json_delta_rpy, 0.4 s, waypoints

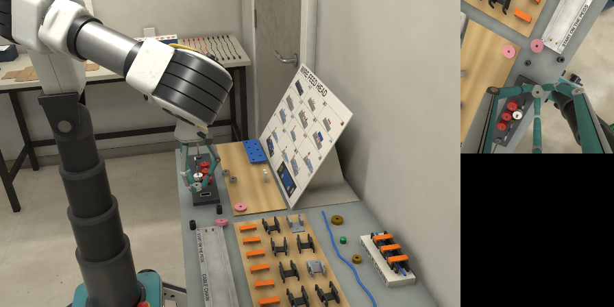R 306 -100 72, 0 0 -100, -100 3 0, 21, tips 0 -16 198, 15 9 199, -15 9 199. Camera 278 -1098 715, 11 87 -49, 99 -15 -5

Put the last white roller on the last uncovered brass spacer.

{"arm": {"position": {"x": 14.3, "y": 112.7, "z": 11.0}, "rotation": {"roll": -0.2, "pitch": 0.2, "yaw": 0.0}, "grip": 0.04, "thumb": {"thumb_x": 0.0, "thumb_y": 12.0, "thumb_z": -3.8}, "index": {"index_x": -16.0, "index_y": -9.9, "index_z": -6.3}, "middle": {"middle_x": 16.1, "middle_y": -9.6, "middle_z": -6.2}}}
